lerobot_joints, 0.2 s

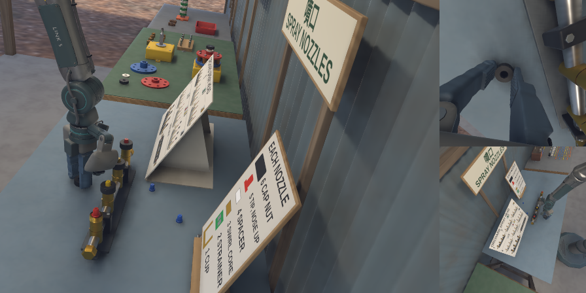R joints 22 66 96 0 18 122, 536 -205 835, 0 0 -100, 58 -82 0, 32. Torso joints 373. Base. Camera 580 -1077 1460, 29 83 -48, 96 -24 16
{"j1.pos": 22.1, "j2.pos": 66.0, "j3.pos": 95.8, "j4.pos": 0.3, "j5.pos": 17.9, "j6.pos": 122.3, "grip.pos": 35, "t1.pos": 373.1, "forward.pos": 0.0, "left.pos": 0.0, "turn_left.pos": 0.0}

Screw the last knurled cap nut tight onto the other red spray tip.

{"j1.pos": 22.1, "j2.pos": 64.3, "j3.pos": 96.8, "j4.pos": 0.4, "j5.pos": 18.6, "j6.pos": 119.7, "grip.pos": 22, "t1.pos": 373.0, "forward.pos": 0.1, "left.pos": 0.0, "turn_left.pos": 0.0}
